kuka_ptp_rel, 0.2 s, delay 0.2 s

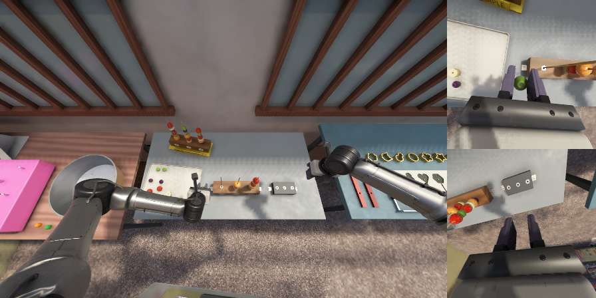R joints 69 66 -94 111 73 -71 48, 436 -354 318, 0 0 -100, 0 -100 0, 24. L joints 42 37 -103 117 -4 -81 -78, 359 124 191, 63 0 -78, 1 -100 0, 25. Torso joints 553. Base. Head 6 64. Camera 221 6 940, 43 4 -90, 10 -99 0

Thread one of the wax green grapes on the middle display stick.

L: PTP_REL {A1 0.38, A2 -5.97, A3 1.92, A4 1.20, A5 2.32, A6 -6.96, A7 -1.13}
L: GRIP(19.7)
